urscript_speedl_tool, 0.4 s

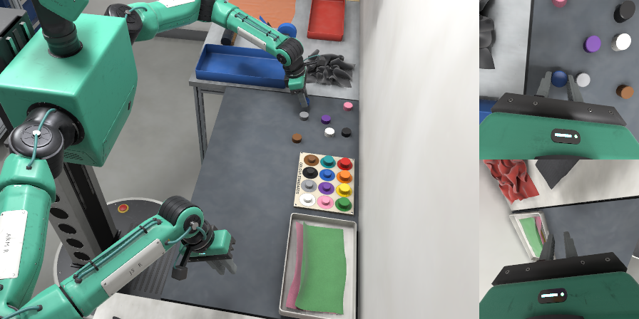R -34 940 494, 42 91 -7, -89 42 16, 20. L 228 1057 1215, 33 94 -7, -19 -1 -98, 31. Base. Camera 1092, 0 75 66, 100 0 0

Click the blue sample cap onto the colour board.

speedl(in_tool([0.000, 0.000, 0.000, 0.00, 0.00, 0.00]), a=5) # right
rq_move(209) # right
speedl(in_tool([0.034, 0.068, -0.032, 0.00, 0.00, 0.00]), a=5) # left
rq_move(198) # left
set_base([0.000, 0.000, 0.000])
